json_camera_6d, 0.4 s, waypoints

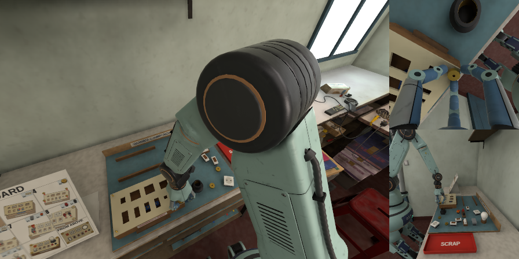R -58 292 634, 0 72 70, 47 62 -63, 30, tips 0 -23 147, 20 11 147, -20 11 147. Base. Camera 732, 0 -71 -70
{"arm": {"position": [-0.058, 0.292, 0.634], "rotation": [0.883, -0.328, 0.336, 0.470, 0.615, -0.633], "gripper": 0.030, "thumb": [0.000, -0.023, 0.147], "index": [0.020, 0.011, 0.147], "middle": [-0.020, 0.011, 0.147]}, "base": [0.000, 0.000, 0.000]}

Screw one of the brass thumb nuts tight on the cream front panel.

{"arm": {"position": [-0.057, 0.292, 0.633], "rotation": [0.892, -0.315, 0.323, 0.452, 0.622, -0.640], "gripper": 0.017, "thumb": [0.000, -0.016, 0.147], "index": [0.015, 0.008, 0.147], "middle": [-0.015, 0.009, 0.147]}, "base": [0.000, 0.000, 0.000]}
